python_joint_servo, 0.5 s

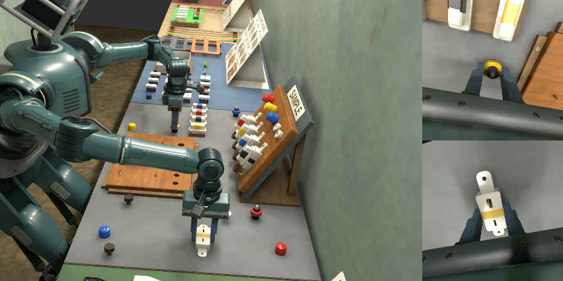R joints 101 40 -114 59 -73 80 -83, 588 -352 819, 0 1 -100, -99 -14 0, 35. L joints 83 57 -80 121 88 -95 72, 386 220 833, 1 0 -100, 14 -99 0, 29. Torso joints 259. Base. Camera 696 -1318 1595, -10 88 -46, 98 15 8
right.servo_j([1.762, 0.697, -1.991, 1.022, -1.281, 1.393, -1.440])
right.gripper.move(0.035)
left.servo_j([1.451, 0.999, -1.405, 2.116, 1.539, -1.656, 1.248])
left.gripper.move(0.029)
torso.move(0.259)
base.move(0.000, 0.000, 0.000)

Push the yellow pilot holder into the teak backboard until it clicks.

right.gripper.move(0.000)
left.servo_j([1.512, 0.850, -1.370, 2.048, 1.597, -1.725, 1.334])
left.gripper.move(0.000)
